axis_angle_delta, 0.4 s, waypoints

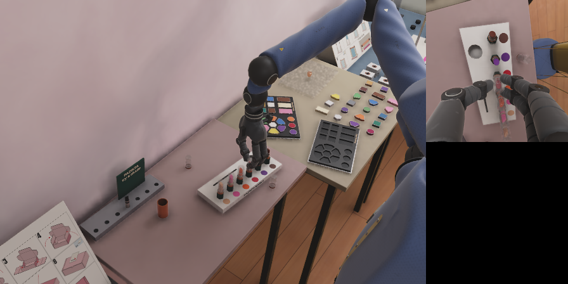R 611 -253 97, -6 4 -100, -93 37 7, 11, tips 0 -18 176, 15 15 178, -15 17 178. Camera 105 819 1211, 39 -64 -66, -83 -56 4

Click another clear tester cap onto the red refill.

position: 0.0 0.0 -0.1; rotation: -0.19 -0.69 0.70 0.1; gripper: 2.9; thumb: 0.0 -0.9 0.0; index: 0.0 1.1 0.0; middle: 0.0 0.9 0.0
